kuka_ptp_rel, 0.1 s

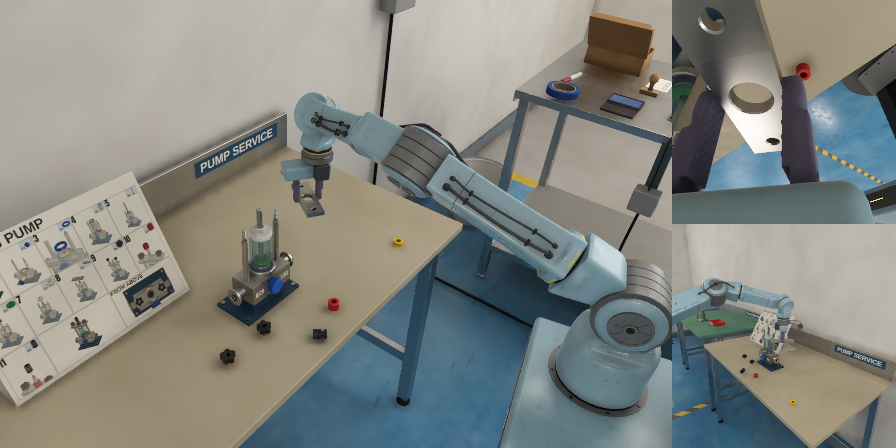R joints -3 66 -50 56 -107 -90 34, 709 -185 999, -1 1 -100, -72 -70 0, 39. Torso joints 595. Base. Camera 220 840 1752, 32 -74 -59, -90 -42 5

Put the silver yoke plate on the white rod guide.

PTP_REL {A1 -0.47, A2 -0.87, A3 0.11, A4 -2.09, A5 0.22, A6 -3.23, A7 9.23}
GRIP(29.5)
